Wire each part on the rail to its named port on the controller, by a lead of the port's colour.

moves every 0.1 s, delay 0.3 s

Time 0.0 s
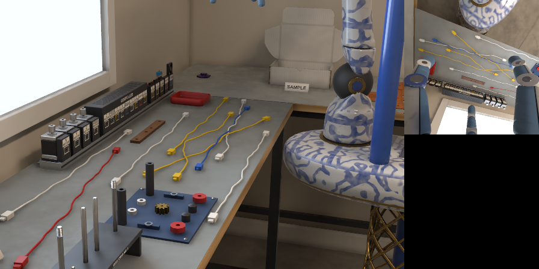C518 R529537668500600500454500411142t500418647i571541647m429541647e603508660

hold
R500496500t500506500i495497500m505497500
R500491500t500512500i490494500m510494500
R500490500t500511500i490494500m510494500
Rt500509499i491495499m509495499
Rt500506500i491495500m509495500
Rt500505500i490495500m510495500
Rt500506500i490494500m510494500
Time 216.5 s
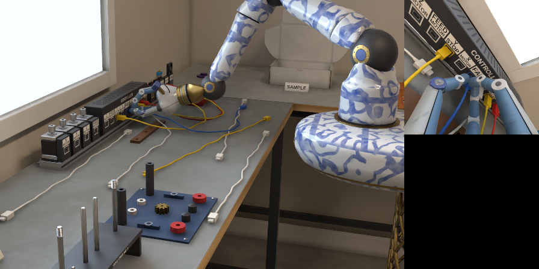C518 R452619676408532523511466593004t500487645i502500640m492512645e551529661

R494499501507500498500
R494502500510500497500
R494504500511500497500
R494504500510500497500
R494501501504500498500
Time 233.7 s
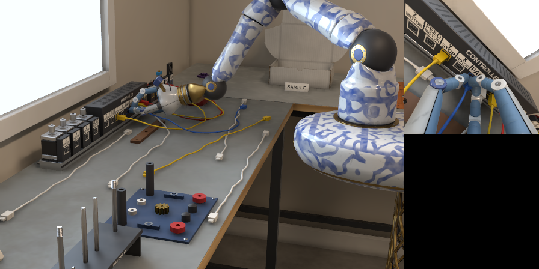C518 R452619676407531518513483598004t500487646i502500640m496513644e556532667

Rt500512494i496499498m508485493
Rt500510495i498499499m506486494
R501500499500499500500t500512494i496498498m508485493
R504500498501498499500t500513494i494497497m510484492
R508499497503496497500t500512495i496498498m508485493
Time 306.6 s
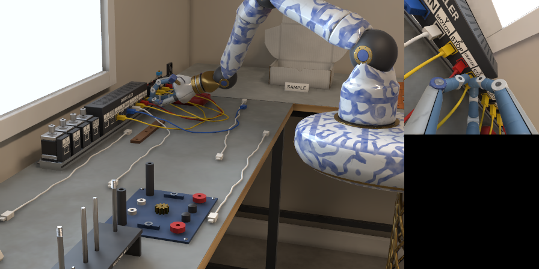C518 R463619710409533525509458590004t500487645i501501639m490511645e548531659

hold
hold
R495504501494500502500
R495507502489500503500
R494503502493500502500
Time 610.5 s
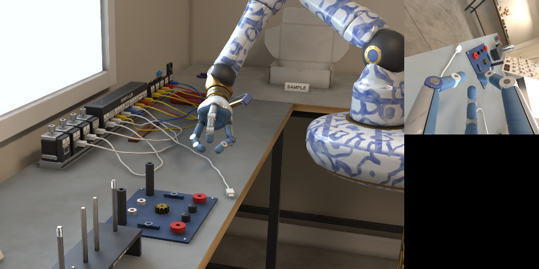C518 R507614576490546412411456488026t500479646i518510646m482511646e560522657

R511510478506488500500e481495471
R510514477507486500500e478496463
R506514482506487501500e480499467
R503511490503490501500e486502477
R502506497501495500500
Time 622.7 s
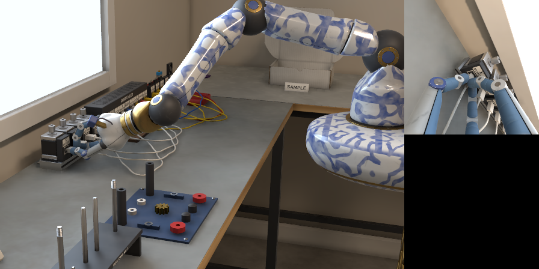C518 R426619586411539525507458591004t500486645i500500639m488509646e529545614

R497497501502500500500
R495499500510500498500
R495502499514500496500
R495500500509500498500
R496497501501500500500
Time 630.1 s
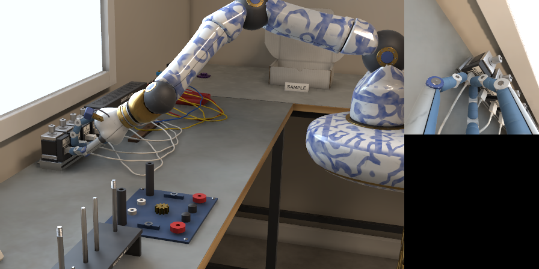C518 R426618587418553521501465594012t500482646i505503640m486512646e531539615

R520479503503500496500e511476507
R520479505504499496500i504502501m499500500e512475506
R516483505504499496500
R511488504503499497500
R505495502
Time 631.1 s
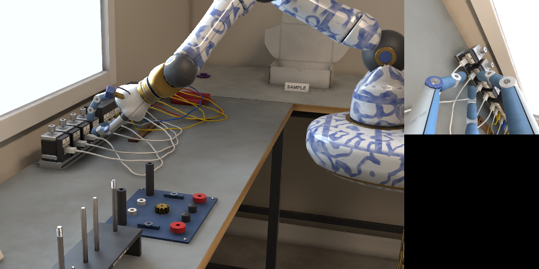C518 R439605588421557523496459591026t500479647i518510646m483511646e538523618

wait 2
Re501496494
Re503489483
Re505484475
Re506484471
Re507486471
Re507489471
Re505492478
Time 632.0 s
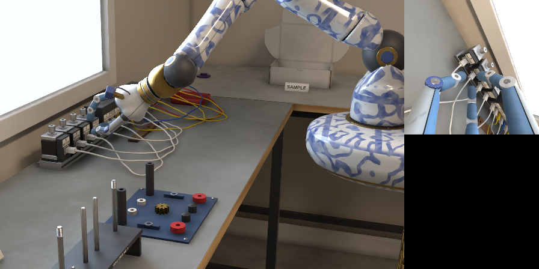C518 R439606588421557523496459591026t500479647i518510646m483511646e540518610

R500499500
hold
hold
hold
R503500507498502501500t500496500i503502500m496501500
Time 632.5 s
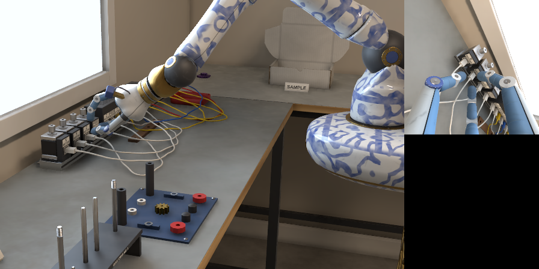C518 R439605588421557523496459591026t500479647i518510646m483511646e542514601

R507501516496504502500t500490500i508505500m491504500
R512502530493506503500t500485500i513507500m487507500
R516501542490508504500t500483500i515509500m485509500
R518501550488509505500t500487500i513507500m487507500
R520502552487509506500
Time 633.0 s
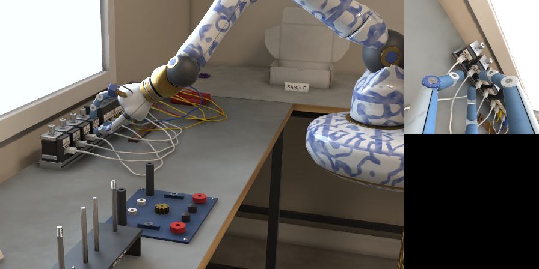C518 R442606594421557523502464593042t500470647i525514646m475514646e543513605

R520502553487509506500
R520501554487510505500
R520501554487510505500
R520502553487509506500
R520502553487509506500e522504547
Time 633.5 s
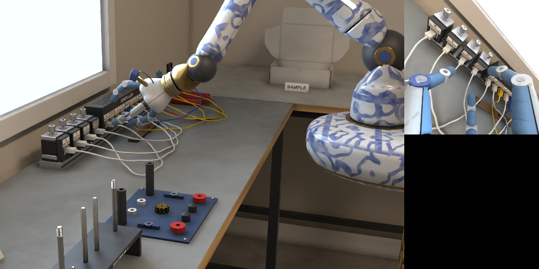C518 R451607618419554524519485597069t500457647i537521646m463521646e548509620

R520502554486509506500e525506547
R520502553486508506500
R521503553487508506500
R521502553487508506500
R520502553486508506500
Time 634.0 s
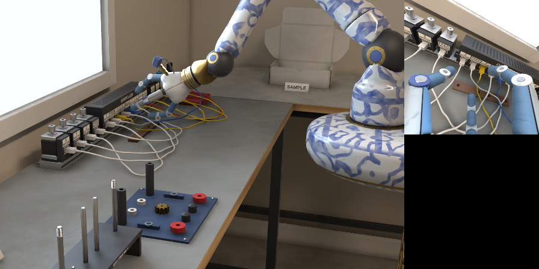C518 R462607646418551525535511593070t500457647i537521646m463521646e559510643

R519502551487508506500
R518503546488507505500
R514502535491505504500
R509501523494504503500
R504500511
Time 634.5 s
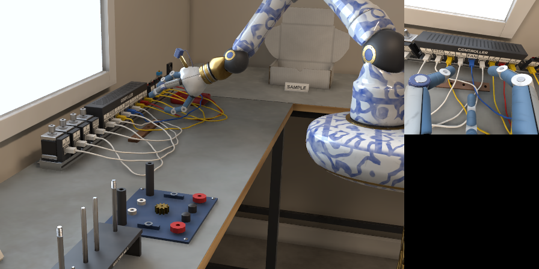C518 R473608672416548525545536581070t500457647i537521646m463521646e576515663

hold
hold
hold
hold
hold
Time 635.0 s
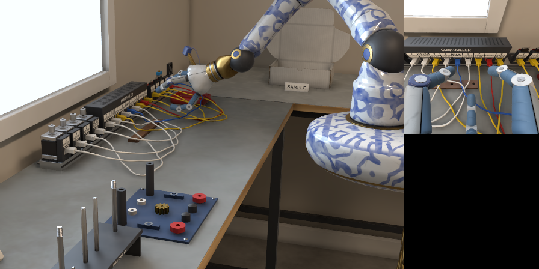C518 R477609681416547526548544576070t500457647i537521646m463521646e585519670

hold
hold
hold
hold
hold
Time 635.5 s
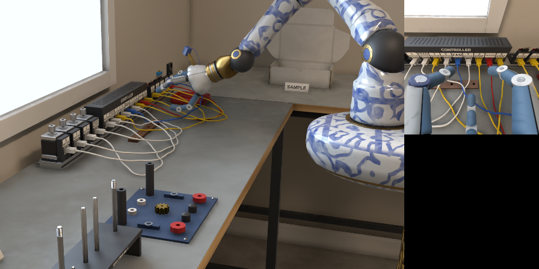C518 R477609681416547526548544576070t500457647i537521646m463521646e584519670

hold
hold
hold
hold
hold
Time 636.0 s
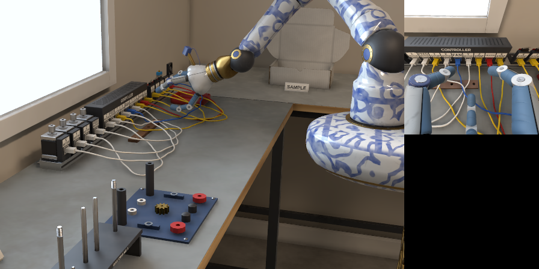C518 R477609681416547526548544576070t500457647i537521646m463521646e584519670

done
